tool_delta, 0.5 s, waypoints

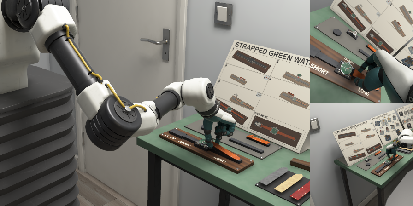R 194 588 1172, 1 100 2, 74 -2 67, 8, tips 15 28 124, 16 58 125, 7 44 68, -10 41 60, -21 40 54. Base. Camera 631, 1 37 93, 100 -2 0

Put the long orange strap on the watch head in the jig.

R501501504500500498492t501505499i500496499m500500500r500500500l500500500 B500500500
